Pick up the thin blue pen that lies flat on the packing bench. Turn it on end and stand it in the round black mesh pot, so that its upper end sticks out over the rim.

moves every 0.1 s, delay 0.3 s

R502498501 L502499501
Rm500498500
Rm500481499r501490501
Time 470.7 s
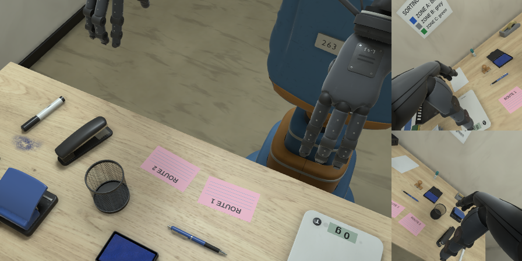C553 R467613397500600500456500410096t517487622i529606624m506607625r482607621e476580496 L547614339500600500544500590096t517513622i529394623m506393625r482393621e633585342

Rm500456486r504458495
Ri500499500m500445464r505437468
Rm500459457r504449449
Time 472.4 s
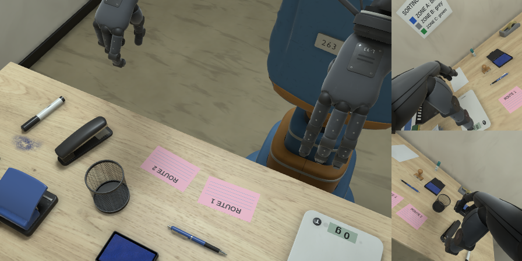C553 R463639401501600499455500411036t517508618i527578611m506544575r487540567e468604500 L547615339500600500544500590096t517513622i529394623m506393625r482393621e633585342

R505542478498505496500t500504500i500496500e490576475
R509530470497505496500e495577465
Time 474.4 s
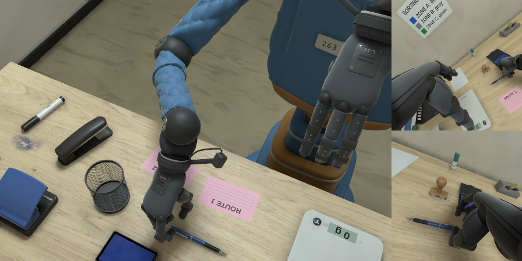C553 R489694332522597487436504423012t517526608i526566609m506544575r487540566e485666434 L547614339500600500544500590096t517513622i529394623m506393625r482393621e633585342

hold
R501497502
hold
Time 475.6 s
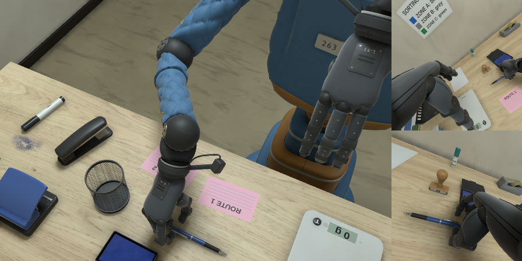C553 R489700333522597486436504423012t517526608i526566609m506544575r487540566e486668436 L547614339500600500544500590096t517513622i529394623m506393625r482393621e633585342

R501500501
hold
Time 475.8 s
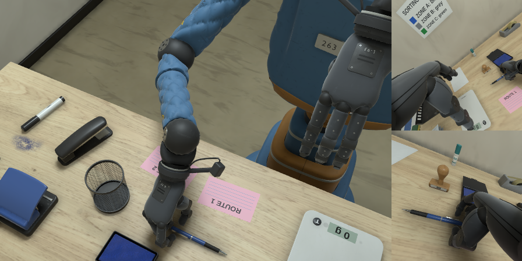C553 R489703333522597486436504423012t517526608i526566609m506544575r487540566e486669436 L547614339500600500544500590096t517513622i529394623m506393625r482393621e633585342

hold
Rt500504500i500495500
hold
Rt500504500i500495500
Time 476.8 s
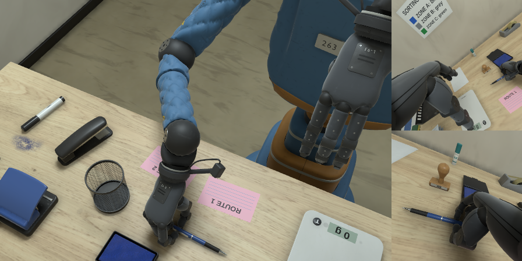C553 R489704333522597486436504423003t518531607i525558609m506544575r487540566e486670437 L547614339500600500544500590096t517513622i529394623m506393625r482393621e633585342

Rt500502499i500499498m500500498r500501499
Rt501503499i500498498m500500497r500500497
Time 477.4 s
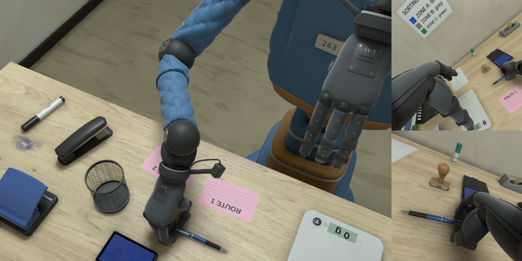C553 R489704333522597486436504423000t518533606i525554608m506544573r487540565e486670436 L547614339500600500544500590096t517513622i529394623m506393625r482393621e633585342

R497473502t501503499m500500497r500500497
R494467503501499502500t501502500i500498500m500500497r500501498
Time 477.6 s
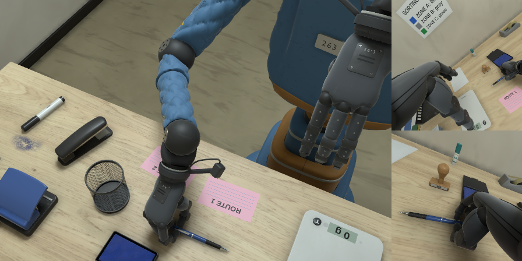C553 R489703333522597487436504423000t517533607i525554608m506544571r487540563e486669436 L547614339500600500544500590096t517513622i529394623m506393625r482393621e633585342

R492461504502498505500
R489456504503498509500r500501501
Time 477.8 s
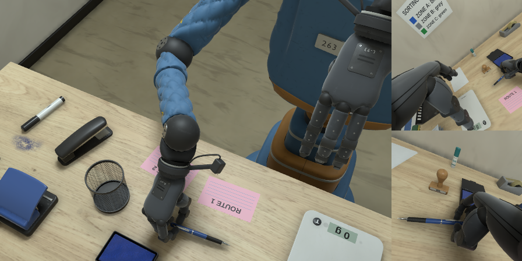C553 R488698333522597486436504423000t517534607i525554608m506544570r487540561e485668436 L547614339500600500544500590096t517513622i529394623m506393625r482393621e633585342

R487455504504497513500m500500501
R486457504505496516500
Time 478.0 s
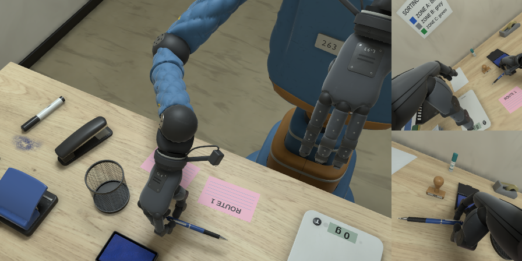C553 R487691334520597487437503423000t517533607i525554609m506544568r487541559e483665435 L547614339500600500544500590096t517513622i529394623m506393625r482393621e633585342

R486460504505495517500
R487463504505496517500
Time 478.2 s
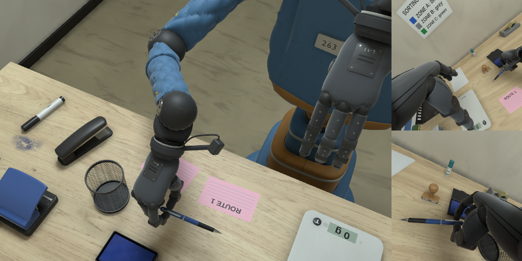C553 R483681335512599490438499422000t517533607i525554609m506544567r487541560e481660433 L547614339500600500544500590096t517513622i529394623m506393625r482393621e633585342

R487467504505496516500
R486469504504496516500
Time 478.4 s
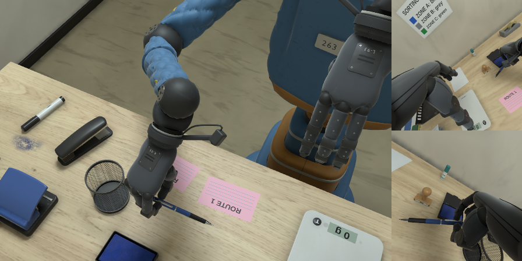C553 R480672335499600494441495419000t517533607i525554609m506544568r487541561e479655431 L547614339500600500544500590096t517513622i529394623m506393625r482393621e633585342

R486471505505496517500
R486473506505496517500
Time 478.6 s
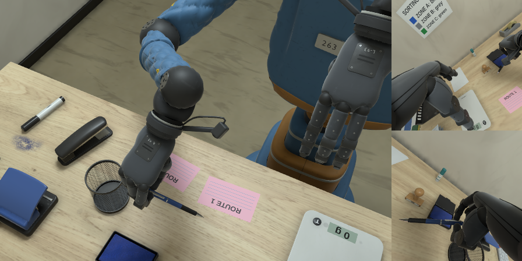C553 R476664336487599497445490417000t517533607i525554609m506544568r487541561e478650429 L547614339500600500544500590096t517513622i529394623m506393625r482393621e633585342

R487475506505496517500
R488478506505496517500e494484502
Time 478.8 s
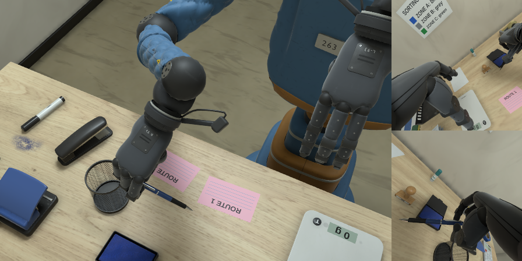C553 R472658337474597499449486415000t517533607i525554609m506544568r487541561e476646428 L547614339500600500544500590096t517513622i529394623m506393625r482393621e633585342

R487481507504496516500
R487483507504495516500
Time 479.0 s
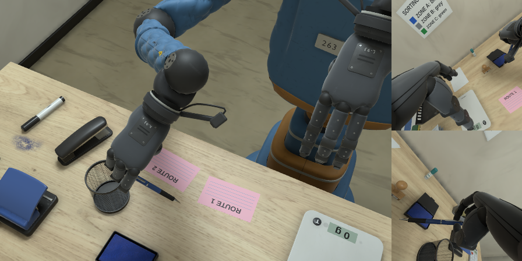C553 R468652338462592502454483413000t517533607i525554609m506544568r487541561e475642428 L547614339500600500544500590096t517513622i529394623m506393625r482393621e633585342

R488486507505495517500
R489488507505496517500
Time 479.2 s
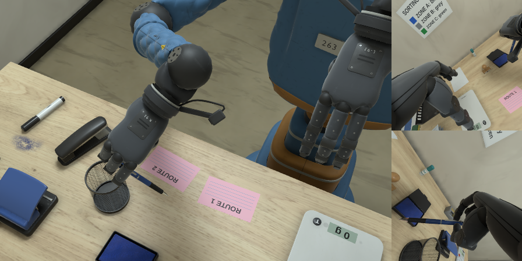C553 R465648340450586504459480411000t517533607i525554609m506544568r487541561e474639428 L547614339500600500544500590096t517513622i529394623m506393625r482393621e633585342

R490491507505496516500
R490493507505496516500
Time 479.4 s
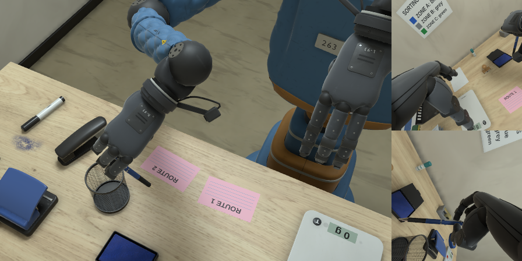C553 R461644341439579504465478409000t517533607i525554609m506544568r487541561e472636430 L547614339500600500544500590096t517513622i529394623m506393625r482393621e633585342

R490495508504496517500
R487499509504496516500
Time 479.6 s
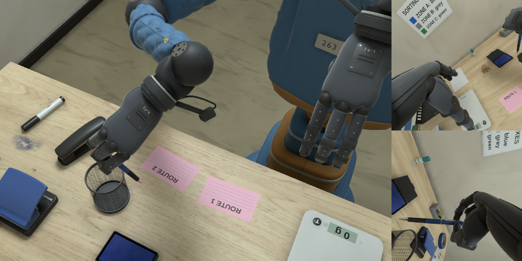C553 R458642342429570505471477407000t517533607i525554609m506544568r487541561e471635431 L547614339500600500544500590096t517513622i529394623m506393625r482393621e633585342

R481503512504497513500
R479505513502498509500
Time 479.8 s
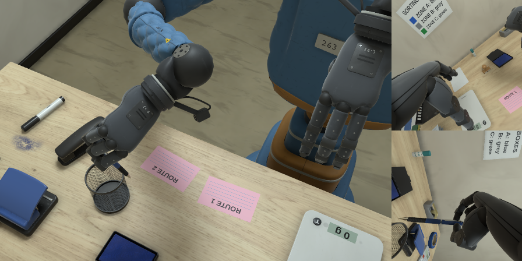C553 R455640344421561505477477405000t517533607i525554609m506544568r487541561e470635433 L547614339500600500544500590096t517513622i529394623m506393625r482393621e633585342

R479507512501499504500
R485505508
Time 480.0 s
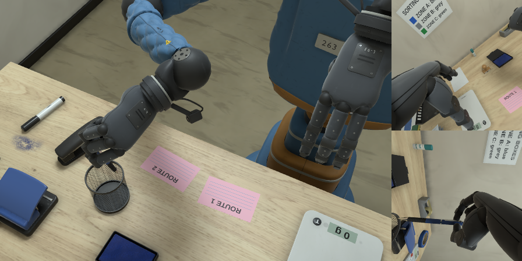C553 R451640346414551504482478404000t517533607i525554609m506544568r487541561e468635437 L547614339500600500544500590096t517513622i529394623m506393625r482393621e633585342

hold
R501499501500500501500
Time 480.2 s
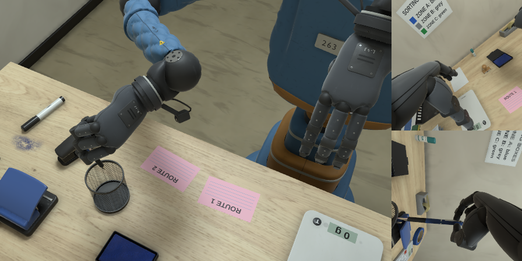C553 R446642348411546504484478404000t517533607i525554609m506544568r487541561e467635441 L547614339500600500544500590096t517513622i529394623m506393625r482393621e633585342

R502498501
R501498501500500500500
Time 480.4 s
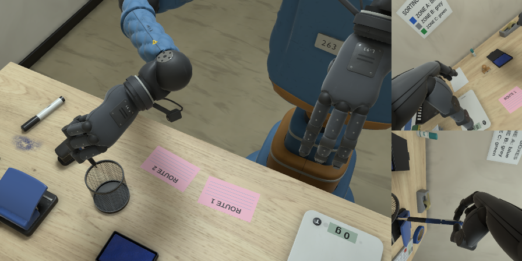C553 R443643350411546504485478404000t517533607i525554609m506544568r487541561e466636445 L547614339500600500544500590096t517513622i529394623m506393625r482393621e633585342

R501504500e500499499
R503516499499500499500
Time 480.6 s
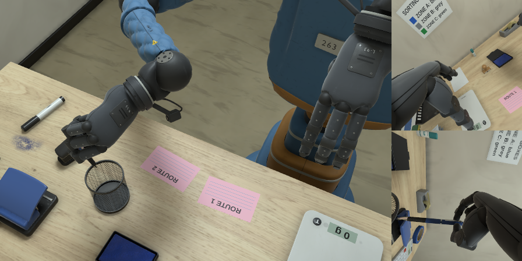C553 R443643350411545504485478404000t517533607i525554609m506544568r487541561e466636445 L547614339500600500544500590096t517513622i529394623m506393625r482393621e633585342

R502526500498501499500
R501533500498501498500
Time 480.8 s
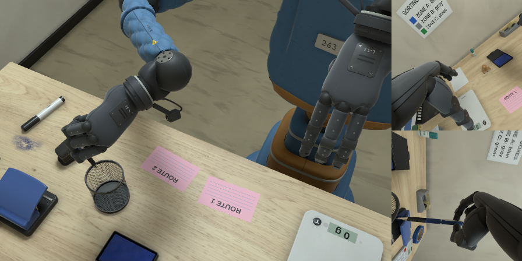C553 R443643350411545504485478404000t517533607i525554609m506544568r487541561e466636445 L547614339500600500544500590096t517513622i529394623m506393625r482393621e633585342

R500535501498501497500
R499533502498501498500
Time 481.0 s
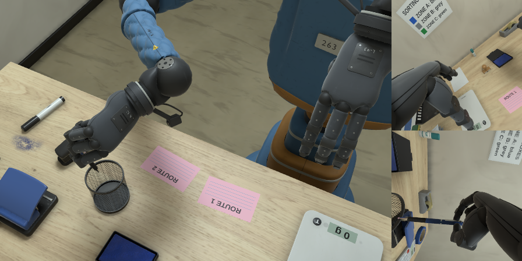C553 R443648349411546504484477404000t517533607i525554609m506544568r487541561e466636445 L547614339500600500544500590096t517513622i529394623m506393625r482393621e633585342

R499530501
R500525500499500499500e503508499
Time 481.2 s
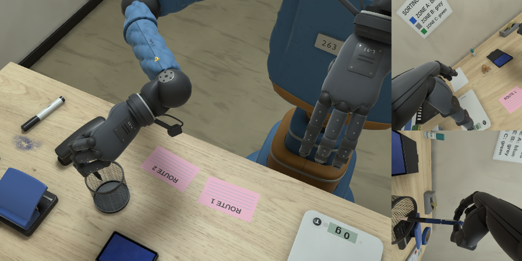C553 R443656349412548504483476404000t517533607i525554609m506544568r487541561e466640446 L547614339500600500544500590096t517513622i529394623m506393625r482393621e633585342

R501519500
R501514501
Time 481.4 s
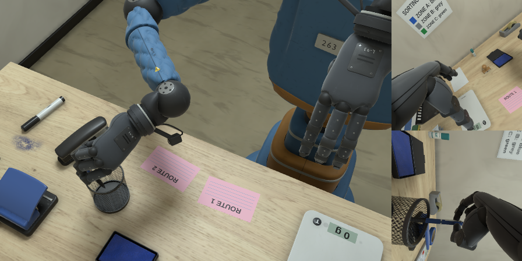C553 R442664350413549504482475405000t517533607i525554609m506544568r487541561e467643447 L547614339500600500544500590096t517513622i529394623m506393625r482393621e633585342

R502509501
hold
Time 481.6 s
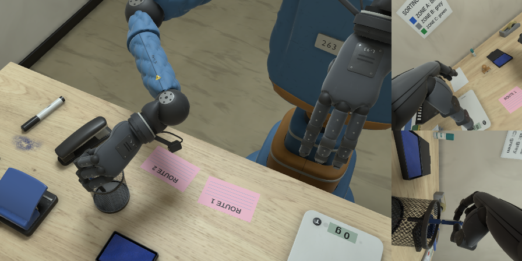C553 R442670349413550503482475405000t517533607i525554609m506544568r487541561e468645447 L547614339500600500544500590096t517513622i529394623m506393625r482393621e633585342

hold
hold
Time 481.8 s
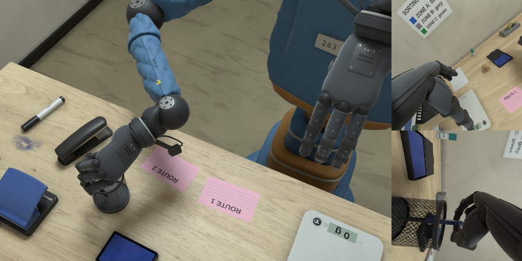C553 R442673350413550503482475405000t517533607i525554609m506544568r487541561e468646447 L547614339500600500544500590096t517513622i529394623m506393625r482393621e633585342

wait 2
R502498500
hold
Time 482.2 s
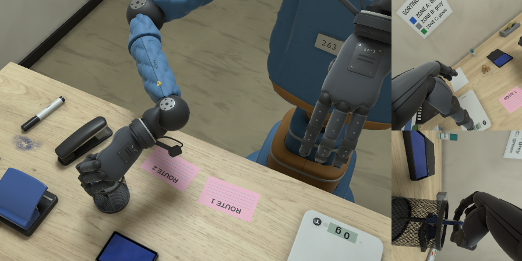C553 R442673349413550503482475405000t517533607i525554609m506544568r487541561e468647447 L547614339500600500544500590096t517513622i529394623m506393625r482393621e633585342

hold
hold
Rt501501499i500499499
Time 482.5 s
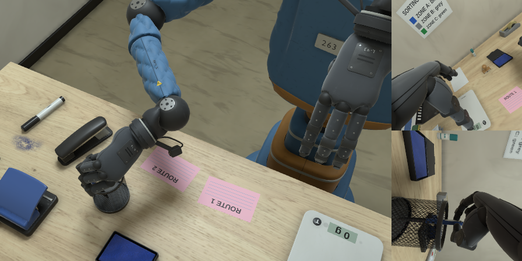C553 R442673349413550503482475405000t517533607i525554609m506544568r487541561e468647447 L547614339500600500544500590096t517513622i529394623m506393625r482393621e633585342

R500498500t499500500i500499500
Rt500499500i500501500
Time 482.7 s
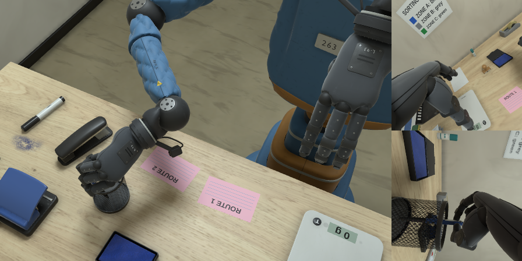C553 R442673349413550503482475405000t517533607i525554609m506544568r487541561e468647447 L547614339500600500544500590096t517513622i529394623m506393625r482393621e633585342

Rt500498500i500502500
Rt500497500i500503500
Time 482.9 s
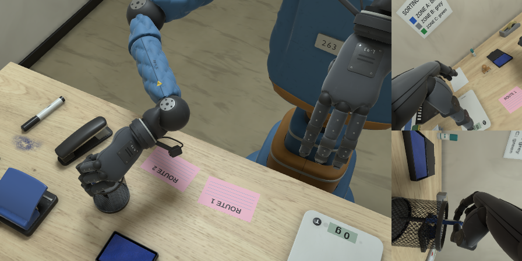C553 R442673349413550503482475405000t517533607i525554609m506544568r487541561e468647447 L547614339500600500544500590096t517513622i529394623m506393625r482393621e633585342

Rt500497500i500503500
Rt500492500i501510500m500500503r500499503
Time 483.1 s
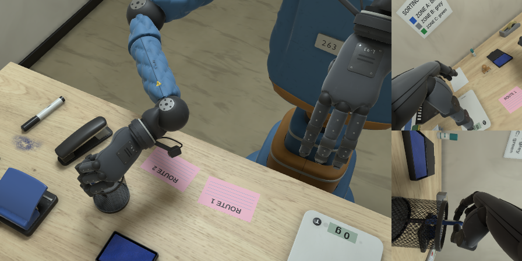C553 R442673349413550503482475405000t517532608i525554609m506544568r487541561e468647447 L547614339500600500544500590096t517513622i529394623m506393625r482393621e633585342

R502497501t500489501i501515500m500500505r500499504
R506492502t501485502i502518500m500500505r500499504
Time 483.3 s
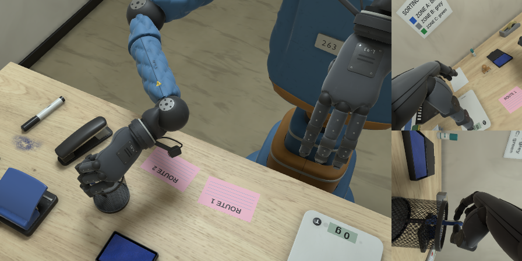C553 R442673349413550503482475405003t517531607i525556609m506544568r487541561e468647447 L547614339500600500544500590096t517513622i529394623m506393625r482393621e633585342

R511484504t500486505i501515502r500500503
R516478506t500492502m500500502r500500502
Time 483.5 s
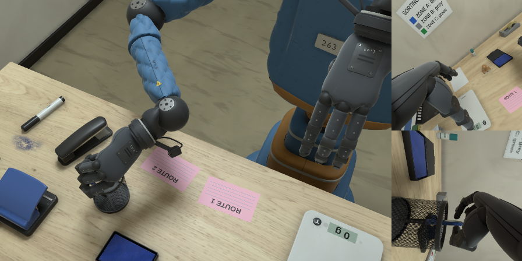C553 R442673349413550503482475405010t517526608i525562609m506544570r487541562e468647447 L547614339500600500544500590096t517513622i529394623m506393625r482393621e633585342

R521473507t500498500
R526468508r500500501
